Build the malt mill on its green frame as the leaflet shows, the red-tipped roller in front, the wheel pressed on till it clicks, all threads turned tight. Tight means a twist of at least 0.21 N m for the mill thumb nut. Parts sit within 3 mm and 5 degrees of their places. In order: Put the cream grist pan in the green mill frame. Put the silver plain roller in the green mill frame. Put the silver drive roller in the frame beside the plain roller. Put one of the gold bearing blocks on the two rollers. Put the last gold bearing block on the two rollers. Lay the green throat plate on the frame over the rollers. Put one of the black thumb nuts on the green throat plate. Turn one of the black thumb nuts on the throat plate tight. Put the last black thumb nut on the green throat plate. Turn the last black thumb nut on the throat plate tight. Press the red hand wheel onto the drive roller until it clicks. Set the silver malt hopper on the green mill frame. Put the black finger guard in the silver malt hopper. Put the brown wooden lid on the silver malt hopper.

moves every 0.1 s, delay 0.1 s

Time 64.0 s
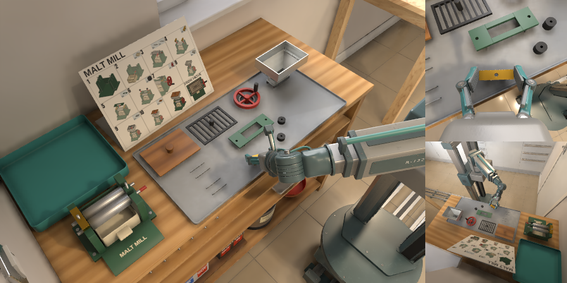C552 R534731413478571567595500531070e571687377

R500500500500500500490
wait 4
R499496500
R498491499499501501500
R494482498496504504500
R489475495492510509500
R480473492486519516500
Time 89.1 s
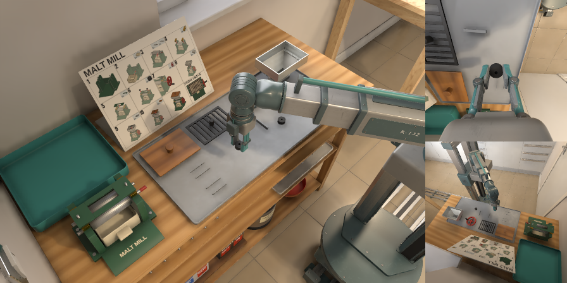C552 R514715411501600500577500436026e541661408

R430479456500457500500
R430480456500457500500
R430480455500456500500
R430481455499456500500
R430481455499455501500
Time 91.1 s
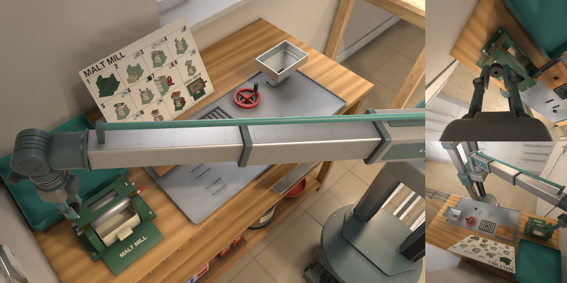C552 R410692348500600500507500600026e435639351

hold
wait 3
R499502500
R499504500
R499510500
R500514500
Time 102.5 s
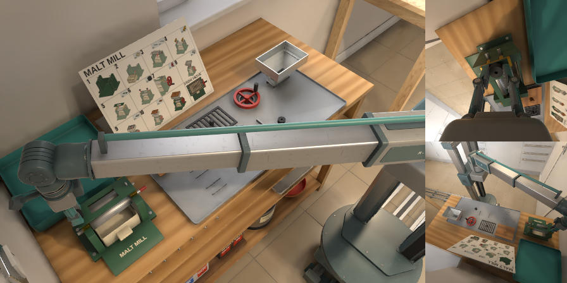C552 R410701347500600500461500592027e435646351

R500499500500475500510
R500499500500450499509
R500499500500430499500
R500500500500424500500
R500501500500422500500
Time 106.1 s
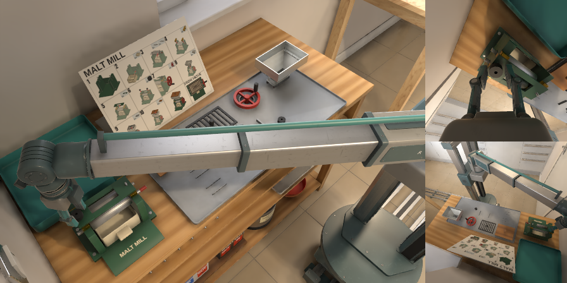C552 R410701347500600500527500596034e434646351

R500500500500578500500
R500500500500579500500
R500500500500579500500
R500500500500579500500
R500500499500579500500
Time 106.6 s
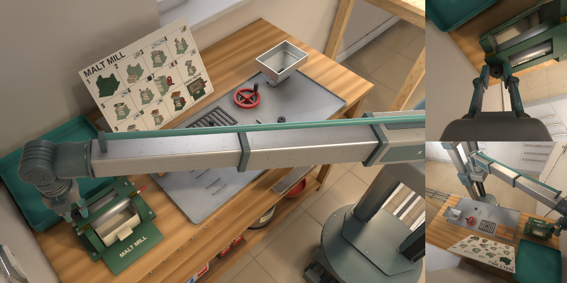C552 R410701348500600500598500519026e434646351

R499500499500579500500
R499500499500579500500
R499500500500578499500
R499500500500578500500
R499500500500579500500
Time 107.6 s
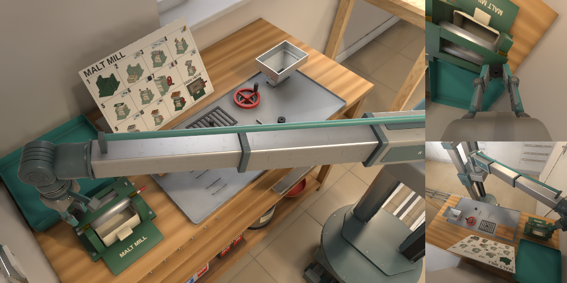C552 R410701347500600500454500411026e434647351

R499499501500578500500
R499499501500578500500
R499499501500579500500
R499499501500579500500
R499499501500579500500
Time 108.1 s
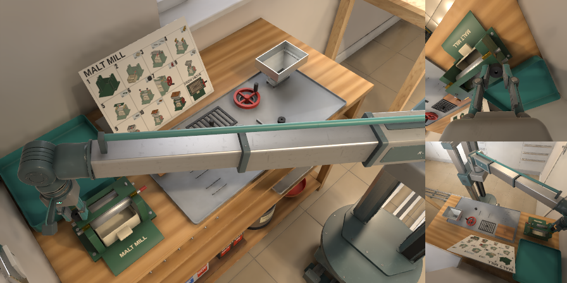C552 R410701347500600500400500502026e434647351

R500499501500579500500
R500499501500575500500
R500499501500554500500
hold
R500499501500511500500
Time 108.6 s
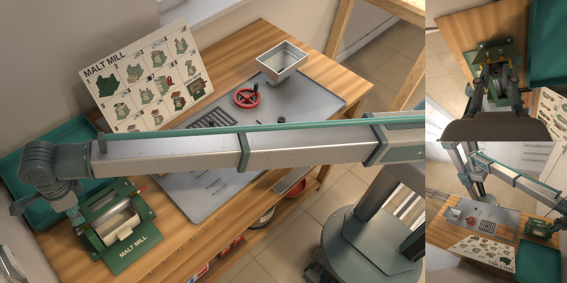C552 R410701347500600500453500588026e434647351

hold
hold
hold
R500499500500475500510
R500499500500450500509
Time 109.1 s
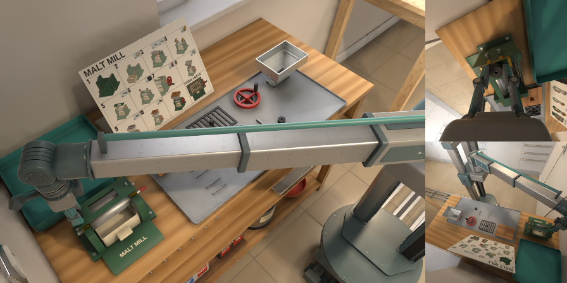C552 R410701347500600500462500592026e434647351

R500499500500430500500
R500499501500424500500
R500500500500422500500
R500500500500421500500
R500500500500421500500
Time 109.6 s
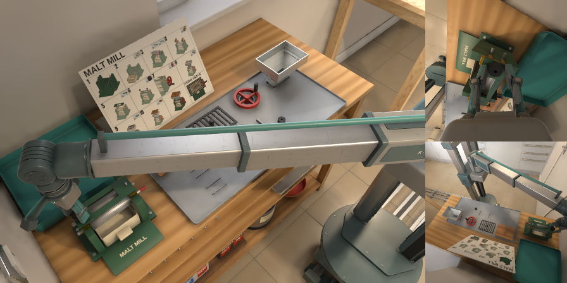C552 R410701348500600500405500531037e434646351

R500500500500421500500
R500500500500422500500
R500500500500422500500
R500500500500421500500
R500500500500421500500
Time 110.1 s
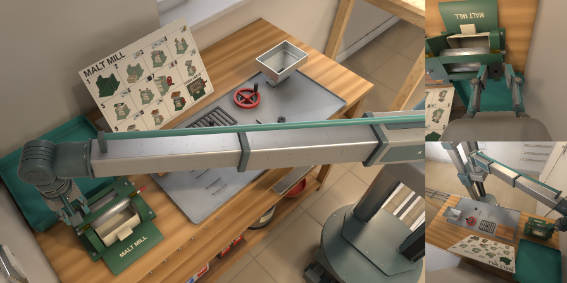C552 R410701347500600500431500428036e434646351

R500500500500421500500
R500500500500422500500
R500500500500422500500
R500500499500421500500
R500500499500421500500
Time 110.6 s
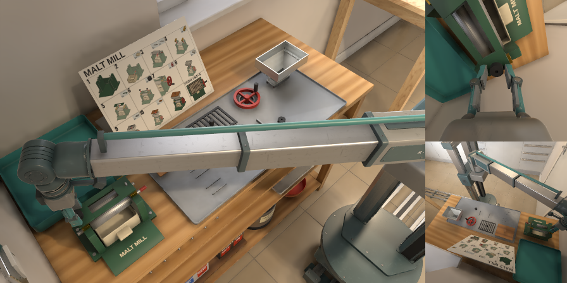C552 R410701348500600500535500406036e434646351

R500500500500421500500
R500500500500422500500
R500500500500422500500
R500500500500421501500
R500500500500421501500
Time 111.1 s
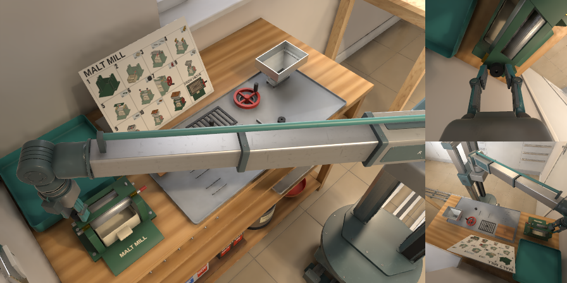C552 R410701347500600500600500491036e434646351

R500500500500421500500
R500500500500421500500
R500500500500421500500
R500500500500426500500
R500500500500447500500
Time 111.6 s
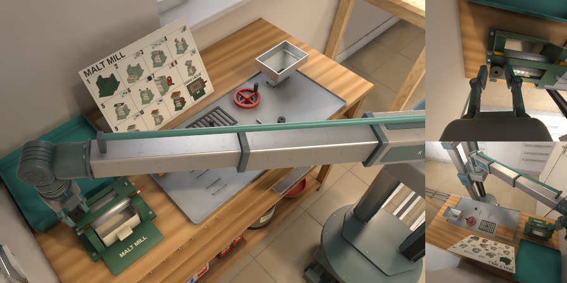C552 R410701347500600500551500586036e434646351

R500500500500471500500
R500500500500489500500
hold
hold
hold
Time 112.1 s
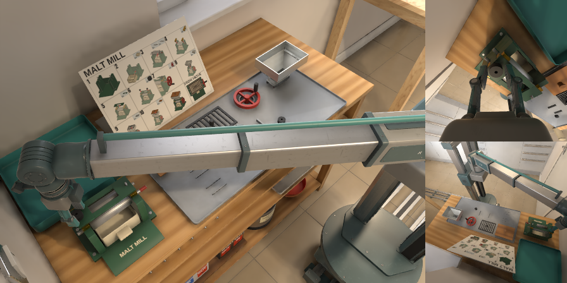C552 R410701347500600500506500600036e434646351

R500500500500525500464
R500500500500550500500
R500500500500570500500
R500500500500576500500
R500500500500578500500
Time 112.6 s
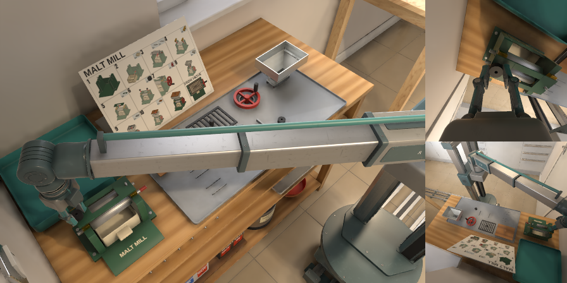C552 R410701347500600500547500588026e434646351

R500500500500578500500
R500500500500579500500
R500500499500579500500
R500500499500579500500
R499500499500578500500
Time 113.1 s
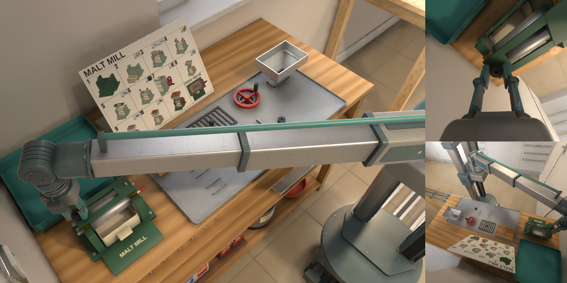C552 R410701348500600500600500497026e434646351

R499500499500578500500
R499500500500579500500
R499500500500579500500
R499500500500579500500
R499500500500579500500
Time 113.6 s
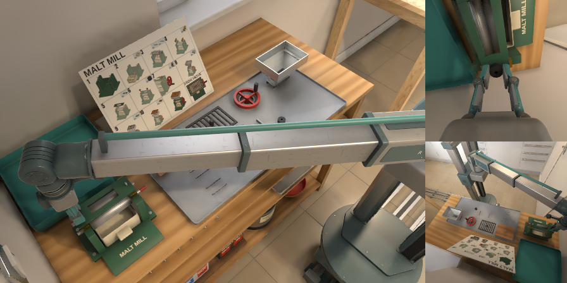C552 R410701347500600500541500409026e435646351

R499500500500579500500
R499500500500579500500
R499500500500578500500
R499500500500578500500
R499500501500579500500
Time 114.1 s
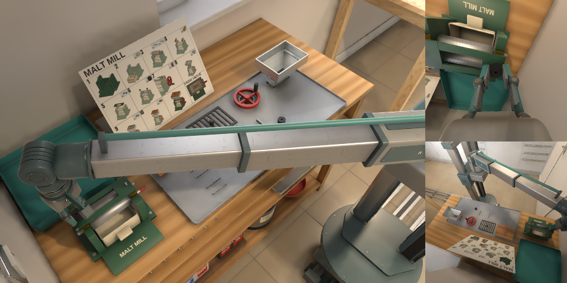C552 R410701347500600500436500424026e435646351

R499500501500579500500
R499500501500579500500
R499500501500579500500
R499500501500579500500
R500500501500579500500
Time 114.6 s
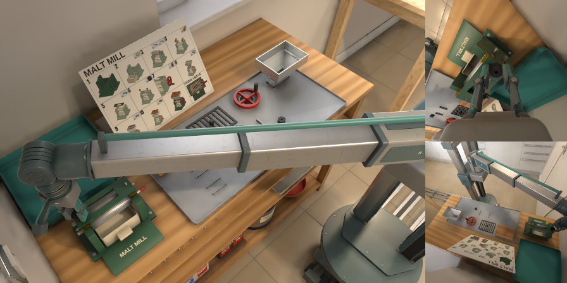C552 R410701347500600500403500525026e434646351

R500500501500574500500
R500499501500554500500
hold
hold
R500499501500503500500
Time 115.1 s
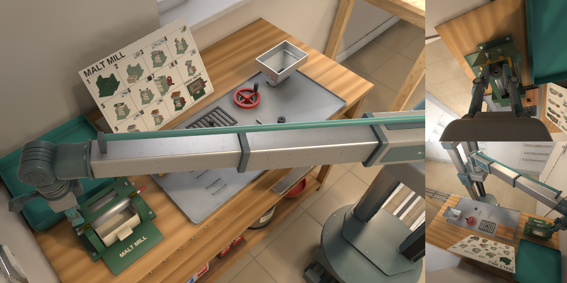C552 R410701347500600500459500591026e434646351

hold
hold
hold
R500499500500475500510
R500499500500450500500
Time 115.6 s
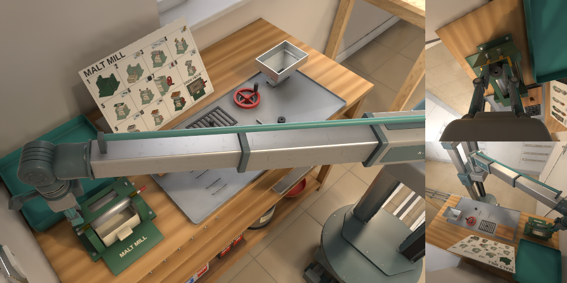C552 R410701347500600500461500592026e434646351

R500499501500430500500
R500500500500424500500
R500501500500422500500
R500501499500421500500
R500500500500421500500
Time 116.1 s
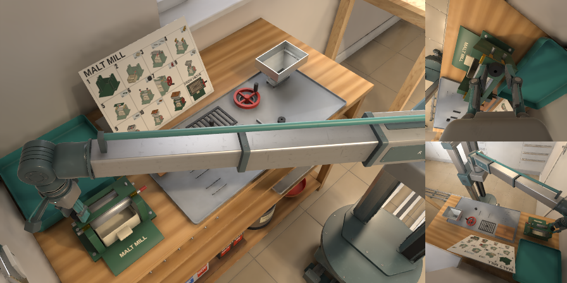C552 R410701347500600500402500520036e434646351

R500500500500421500500
R500500500500422500500
R500500500500422500500
R500500500500421500500
R500500500500421500500
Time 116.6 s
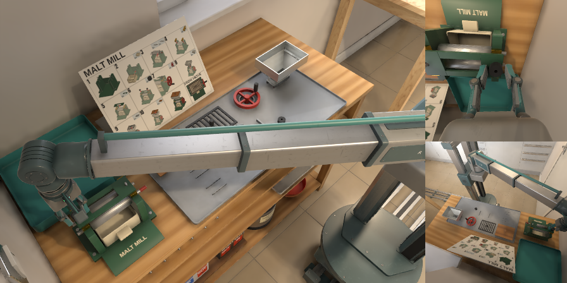C552 R410701347500600500440500420036e434646351

R500500500500421500500
R500500500500422500500
R500500500500422500500
R500500500500421500500
R500500500500421500500
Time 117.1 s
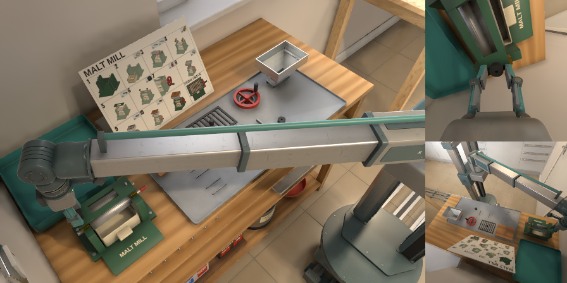C552 R410701347500600500546500411036e434646351

R500500500500421500500
R500500500500422500500
R500500500500422500500
R500500500500421501500
R500500500500421501500
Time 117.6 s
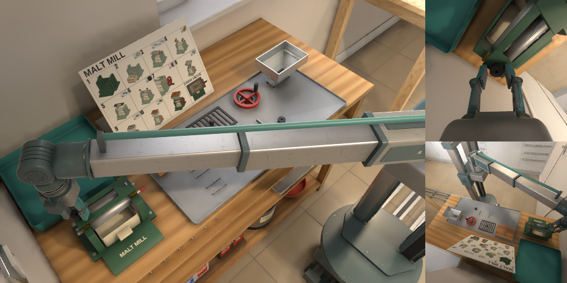C552 R410701347501600500600499502036e434646351

R500500500500421500500
R500500500500422500500
R500500500500421500500
R500500500500425500500
R500500500500446500500
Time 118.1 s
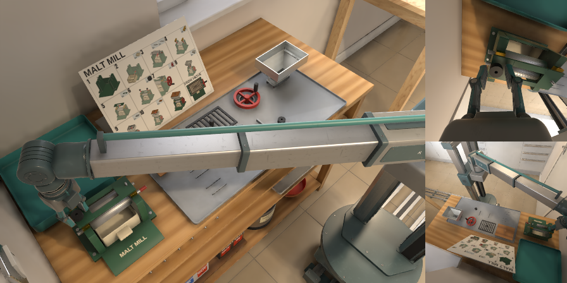C552 R410701347500600500541500591036e434646351

hold
R500500500500489500500
hold
hold
hold
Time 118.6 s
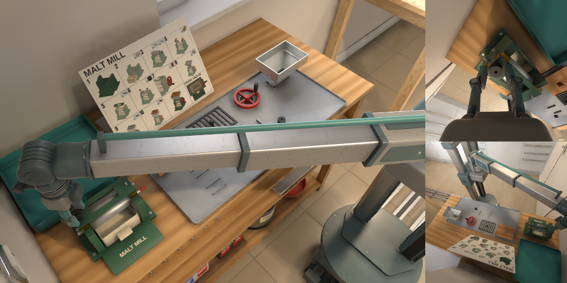C552 R410701347500600500505500600036e434646351

R500500500500524500464
R500500500500547500500
R500500500500565500500
R500500500500570500500
R500500500500572500500
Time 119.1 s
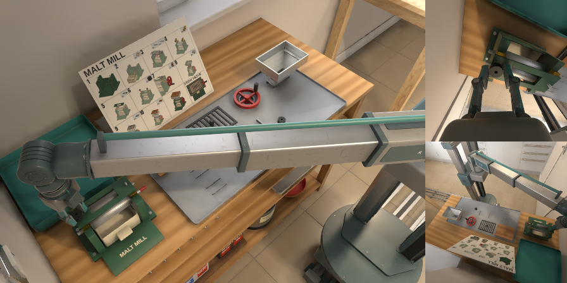C552 R410701347500600500553500585027e434646351

R500500500500573500500
R500500499500573500500
R500500499500573500500
R500500499500573500500
R500500499500573500500
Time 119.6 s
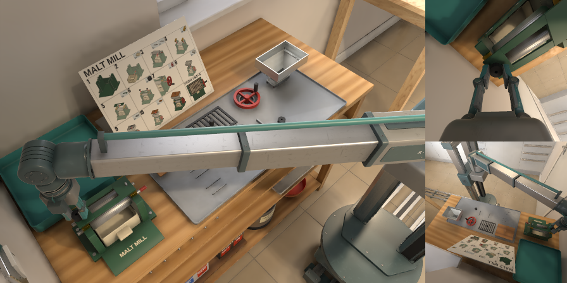C552 R410701348500600500600500498026e434646351

R499500499500573500500
R499500499500573500500
R499500499500573500500
R499500499500573500500
R499500500500573500500
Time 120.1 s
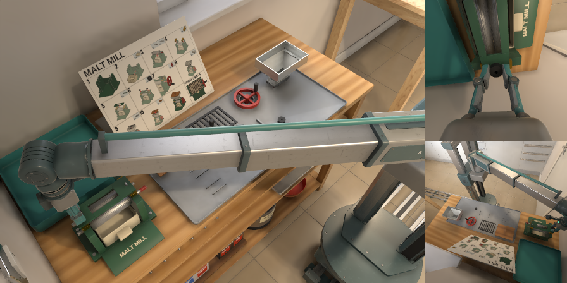C552 R410701347500600500549500413026e435647351

R499500500500573500500
R498500500500573500500
R498499500500573500500
R498499500500573500500
R499499500500574500500
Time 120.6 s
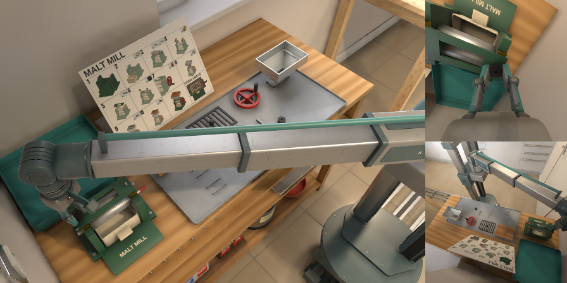C552 R410701347500600500450500413026e434647351

R499499500500575500500
R500499500500575500500
R500500500500574500500
R500500500500574500500
R500500500500575500500
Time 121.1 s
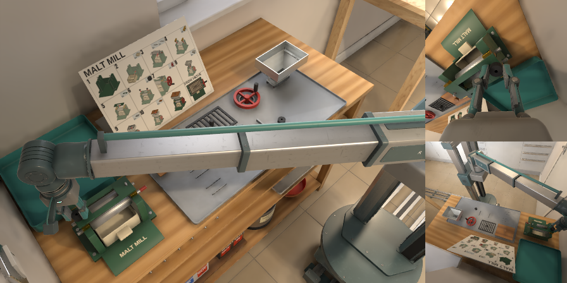C552 R410701347500600500400500498028e434646351

R499500500500571500500
R499500500500552500500
hold
R500500500500511500500
hold
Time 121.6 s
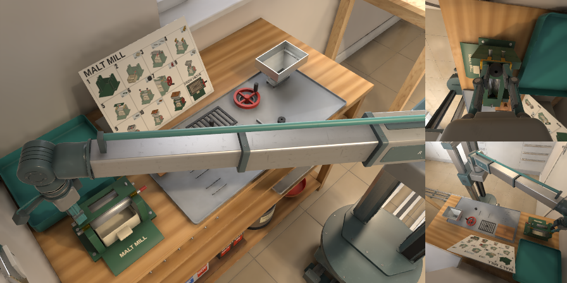C552 R410701347500600500425500566026e434646351

hold
hold
R500500501500502500514
hold
hold
R500500500
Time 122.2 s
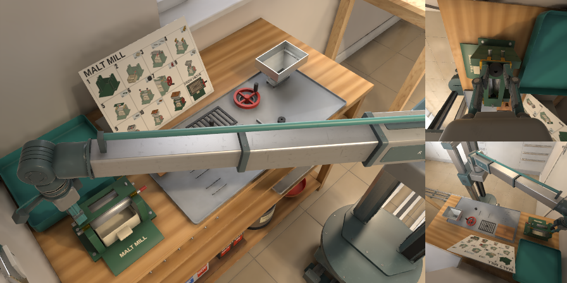C552 R410701348500600500427500568034e434646351

hold
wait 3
R501496500
R503492502500499500500
R512487509500496500500
R523484518500492500500
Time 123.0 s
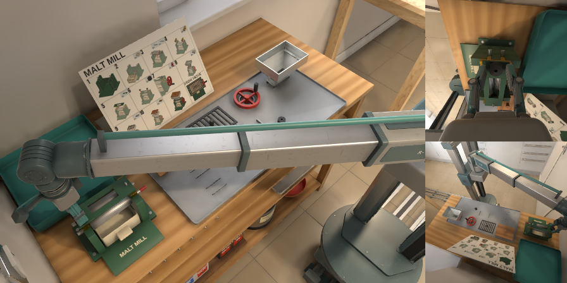C552 R410700347500600500427500568040e434646351

R538487529500486500500
R551492538500481500500
R560499544500478500500
R564503548500478500500
R566506549500479500500
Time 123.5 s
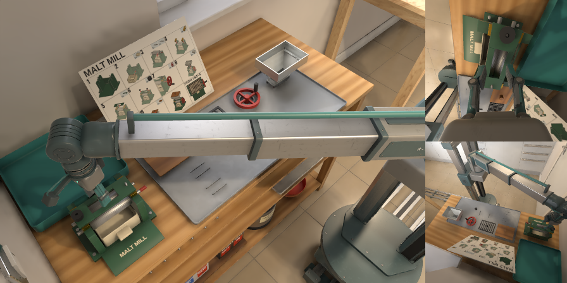C552 R426695359500600500415500553040e450642362

R566508550500480500500
R566510550500479500500
R565511550501477500500
R565512549501474500500
R565513549501472500500
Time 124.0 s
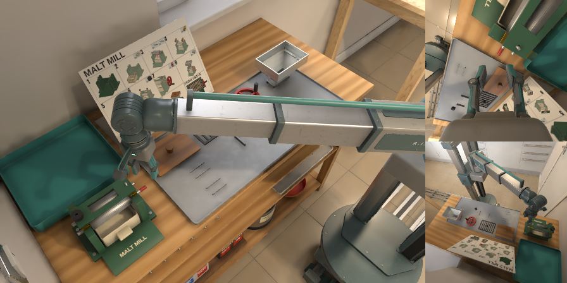C552 R453699379500600499403500524040e478645380

R566513549500472499500
R566514549500472499500
R566515549500473499500
R565515549500473500500
R565515549500474500500
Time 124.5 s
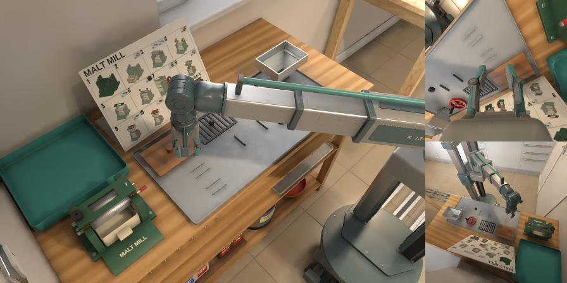C552 R481704399500600500401500485040e505650398

R565515549501475500500
R565515549501475500500
R565515549501475499500
R565515548500475499500
R565515548500476499500
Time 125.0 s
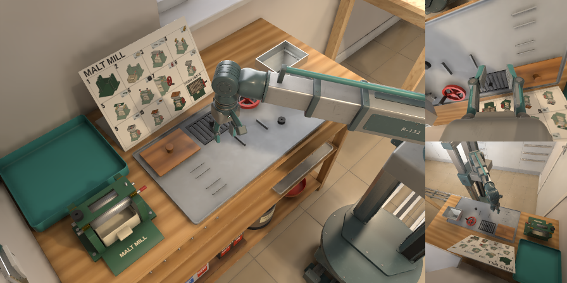C552 R508711419500600500413499450040e533656414

R566516548500476500500
R566516549501475500500
R566516549501475500500
R564515548501475500500
R560514545501477500500
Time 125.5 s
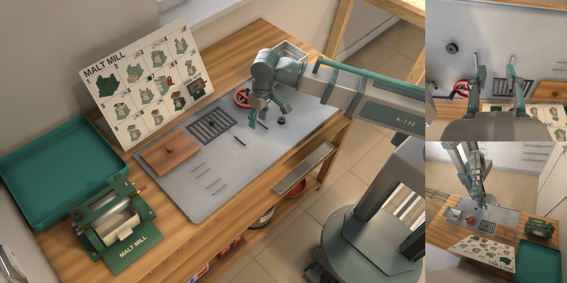C552 R536717439500600499436499423040e559662430

R554512540501480499500
R540509530501485499500
R526506520500490499500
R513503511
R506502505500497500500
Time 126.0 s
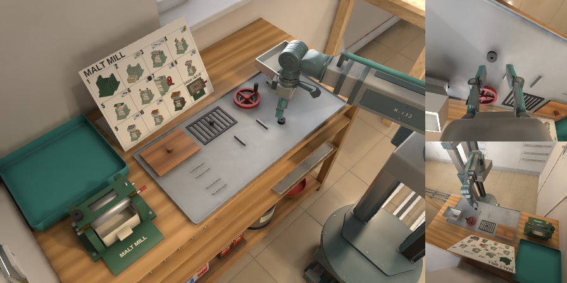C552 R556722454500600500458500409040e577666441

hold
R501500500
hold
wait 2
R500503500
R500508500
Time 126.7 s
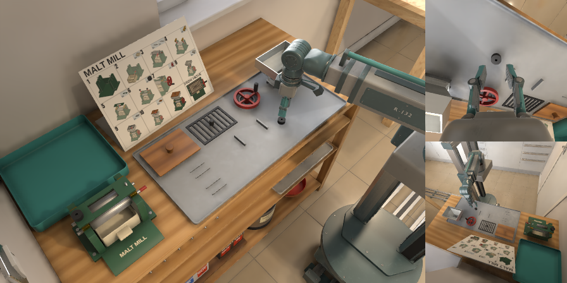C552 R558722455500600500461500408040e579666442

R500517500
R500525500
R500530500
R500530500
R500523500
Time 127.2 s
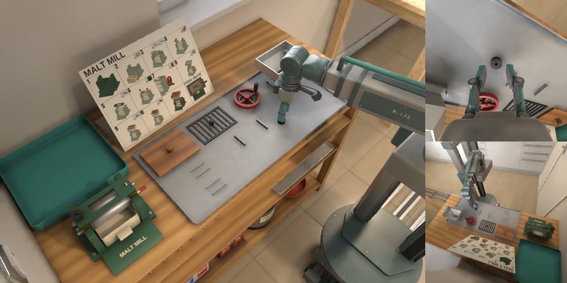C552 R558729455500600500461500408040e579672442

R500516500
hold
hold
hold
hold
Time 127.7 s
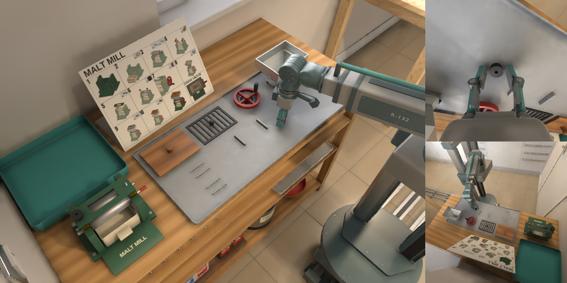C552 R558736455500600500461500408040e579677442

R500500500500500500460
hold
hold
hold
hold
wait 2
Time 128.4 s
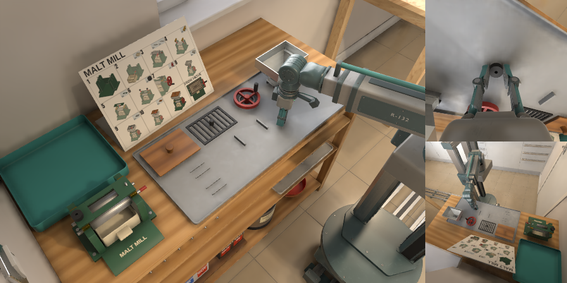C552 R558736455500600500461500408027e579677442

hold
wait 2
R499496499
R498491498500499500500
R492481494500494500500
R483474488500487500500
